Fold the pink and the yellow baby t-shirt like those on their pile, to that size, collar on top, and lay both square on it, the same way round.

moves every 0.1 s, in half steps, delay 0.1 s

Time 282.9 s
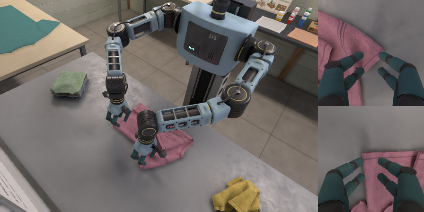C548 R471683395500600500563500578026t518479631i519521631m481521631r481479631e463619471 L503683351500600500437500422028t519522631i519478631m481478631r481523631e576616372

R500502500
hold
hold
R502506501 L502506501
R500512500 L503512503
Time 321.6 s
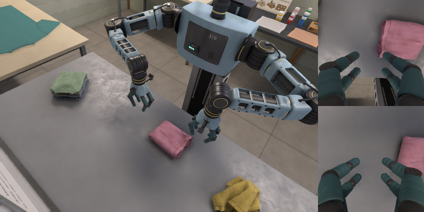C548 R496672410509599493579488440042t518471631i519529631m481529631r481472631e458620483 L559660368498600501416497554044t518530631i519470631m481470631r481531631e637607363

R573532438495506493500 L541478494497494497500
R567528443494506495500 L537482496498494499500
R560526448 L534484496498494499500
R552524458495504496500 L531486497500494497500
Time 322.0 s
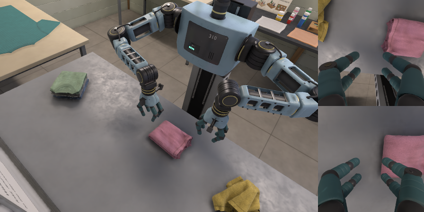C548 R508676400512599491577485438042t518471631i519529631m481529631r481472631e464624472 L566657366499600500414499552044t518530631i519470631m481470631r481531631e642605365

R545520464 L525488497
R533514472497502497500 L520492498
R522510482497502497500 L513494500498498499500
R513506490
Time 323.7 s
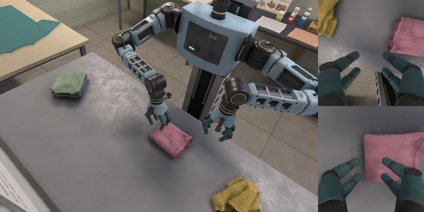C548 R517680393514598488575481437042t518471631i519529631m481529631r481472631e469627465 L571654366500600500413500549044t518530631i519470631m481470631r481531631e647604367

R504522501
R506530499
R507536498
R505538497
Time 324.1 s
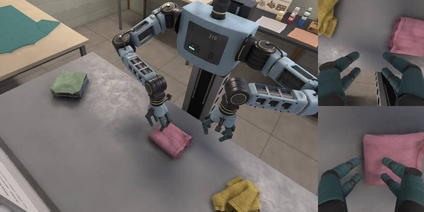C548 R517683392514598488575481437042t518471631i519529631m481529631r481472631e470628465 L571654366500600500413500549044t518530631i519470631m481470631r481531631e647604367

R505534497
R504528498
hold
R502510501
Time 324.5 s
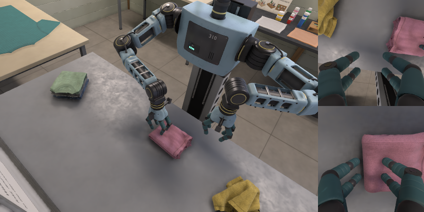C548 R518688392514598488575481437042t518471631i519529631m481529631r481472631e471630464 L571654366500600500413500549044t518530631i519470631m481470631r481531631e647604367

hold
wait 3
R502504501
R502506501
R502508501
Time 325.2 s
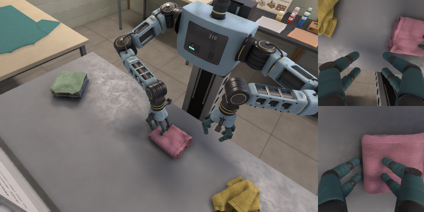C548 R518689392514598488575481437042t518471631i519529631m481529631r481472631e472631464 L571654366500600500413500549044t518530631i519470631m481470631r481531631e647604367

R502508501
R502508501
R502508501
R502508501
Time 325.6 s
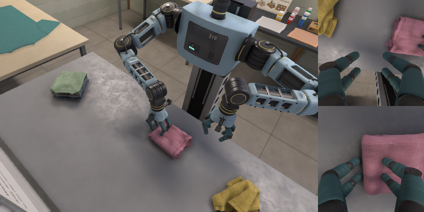C548 R518690391514598488575481437042t518471631i519529631m481529631r481472631e472631464 L571654366500600500413500549044t518530631i519470631m481470631r481531631e647604367

hold
hold
hold
hold
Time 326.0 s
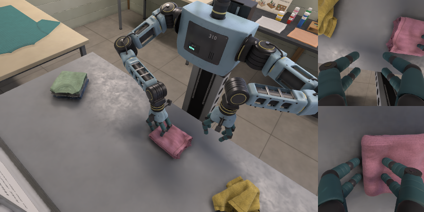C548 R518691391515598488575481437042t518471631i519529631m481529631r481472631e472631464 L571654366500600500413500549044t518530631i519470631m481470631r481531631e647604367

Ri500501501
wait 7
Ri500501500
hold
hold
hold
Ri500502500m500501500
hold
hold
hold
hold
hold
hold
Ri500500499
hold
Rm500500501
hold
Ri500500501
hold
hold
hold
Rm500500499
hold
hold
hold
hold
R500504500
R500506500
hold
L502502501
R502506501
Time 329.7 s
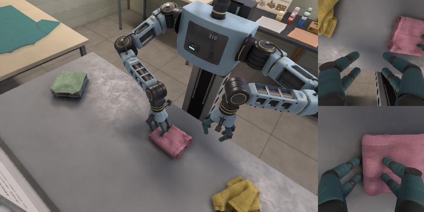C548 R518691391515598488575481437042t518471631i519529631m481529631r481472631e472631464 L571654366500600500413500549044t518530631i519470631m481470631r481531631e647604367

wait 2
Rt500505500i500495500m500495500r500504500
R502506501498500499500
Ri500495500r500504500
R500504503497500497500t500505500i500495500m500496500r500504500
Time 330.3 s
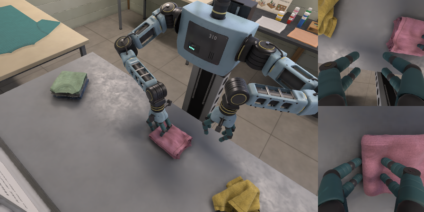C548 R518691391515598488575481437035t518475631i519526631m481526631r481474631e472631464 L571654366500600500413500549044t518530631i519470631m481470631r481531631e647604367

R499504502495500496500t500505500i500495500m500496500r500504500
R497506503495500496500i500495500m500496500r500504500
R497506503495500493500t500505500i500495500m500495500r500504500
R500506503495500493500t500505500i500495500r500504500
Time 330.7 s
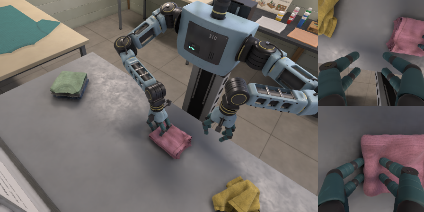C548 R518691391517598486575478437027t518480631i519523631m481524631r481479631e472632465 L571654366500600500413500549044t518530631i519470631m481470631r481531631e647604367

R500506503493500492500i500494500m500495500r500504500
R500506503493500492500t500505500i500494500m500495500r500504501
R499506502492500494500t500505500i500494500m500495500
R499506502494500495500t500505500i500493499m500494500r500504500
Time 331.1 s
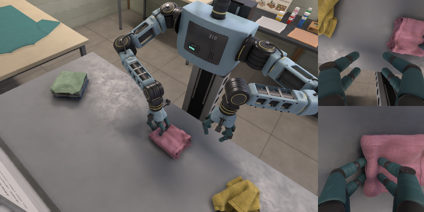C548 R518691391521596483574473438019t518485631i519520632m481521631r481483631e471633467 L571654366500600500413500549044t518530631i519470631m481470631r481531631e647604367

R500508503494500495500t500505500i500493499m500494500r500505500
Rt500505500i500493499m500494499
R500506503498500496500t500506499i500498499m500493499r500504500
Rt500506499m500493499r500505500
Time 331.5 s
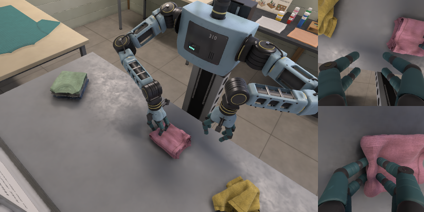C548 R518691391523595480573469439013t518489632i519518632m481518632r481487631e470634469 L571654366500600500413500549044t518530631i519470631m481470631r481531631e647604367

Rt500507499m500493499r500505500
Rm500498499r500506500
Rt500501499i500498499r500506499
Rr500507499
Rr500507499
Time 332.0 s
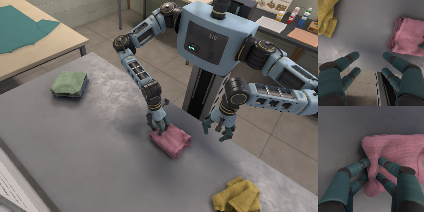C548 R518691391524595480573468439012t518493632i519520632m481518632r481490632e470634470 L571654366500600500413500549044t518530631i519470631m481470631r481531631e647604367

R502506501i500498499m500497499r500507499
Ri500497499m500496498r500503498
Rt500517491i500473488m500471486r500526484
Rt500531479i500454469m500453466r500543462
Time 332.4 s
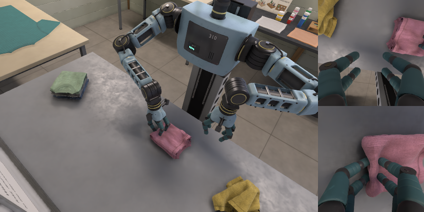C548 R518691391524595480572468439012t518492631i519520631m481519632r481493632e470634470 L571654366500600500413500549044t518530631i519470631m481470631r481531631e647604367

Rt500536468i500447450m500448448r500547444
Rt500533471i500449451m500449449r500545446
hold
Rt501530475
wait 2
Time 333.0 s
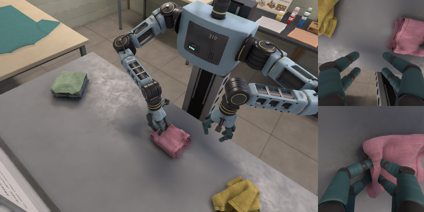C548 R519691391524595480572468439002t518499627i519517630m481515630r481497630e470634470 L571654366500600500413500549044t518530631i519470631m481470631r481531631e647604367

hold
hold
hold
hold
Rt501529475
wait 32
R500500500
R502498501
R503492500502500504500
R503484500
R504476498502500504500
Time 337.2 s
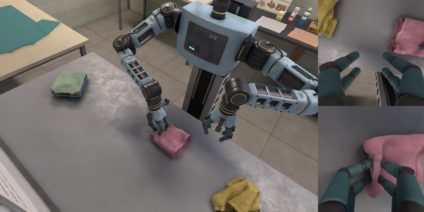C548 R519691391524595480573469439001t518499626i519517630m481515630r481497630e470634470 L571654366500600500413500549044t518530631i519470631m481470631r481531631e647604367

R505470497505500504500
R508466496505500504500
R509466495
R511464493503498505500
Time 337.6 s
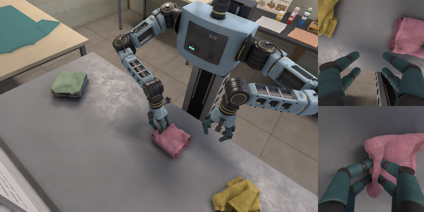C548 R519687391522596481573471438001t518499626i519517630m481515630r481497630e470632468 L571654366500600500413500549044t518530631i519470631m481470631r481531631e647604367

R511464493503498505500
R513462490505500507500
R514462489505500507500
R519460487505500507500
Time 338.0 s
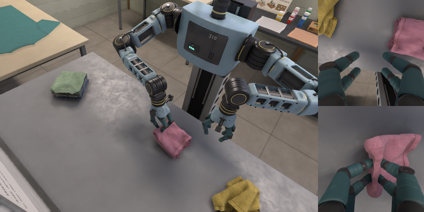C548 R521681389520597483574474438001t518499626i519517630m481515630r481497630e471629464 L571654366500600500413500549044t518530631i519470631m481470631r481531631e647604367

R519458487505500507500
R519456487505500507500
R519456487507500508500
R517454488507500508500
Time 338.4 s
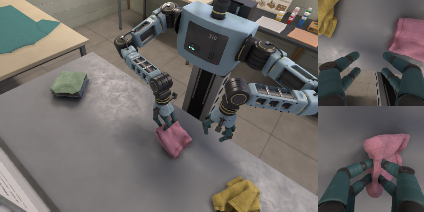C548 R523675387517598486575478437001t518499627i519517630m481515630r481497630e473626459 L571654366500600500413500549044t518530631i519470631m481470631r481531631e647604367

R517454488507500508500
R513452490507500508500
R511452493507500508500
R505452497507498508500
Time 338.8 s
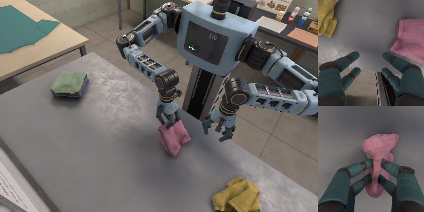C548 R526668385513599489576483437001t518499627i519517630m481515630r481497630e476621454 L571654366500600500413500549044t518530631i519470631m481470631r481531631e647604367

R503450497507496508500
R501448498508494509500
R498444499508492512500
R498444499508488512500
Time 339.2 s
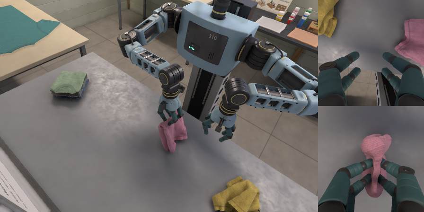C548 R526660384509599493577489437001t518499627i519517630m481515630r481497630e479617451 L571654366500600500413500549044t518530631i519470631m481470631r481531631e647604367

R495442496508486512500m500450450
R497444495507484511500
R497446495508482509500
R497450495507480508500
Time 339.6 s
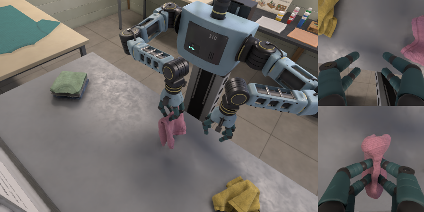C548 R526651384503600497582496442001t518499627i519517630m481515630r481497630e482611447 L571654366500600500413500549044t518530631i519470631m481470631r481531631e647604367

R494454495505480507500e512458489
R491460498502478504500e503454497 Le501500498
R483464502500474503500e495456503
R474466507500470500500e486458511
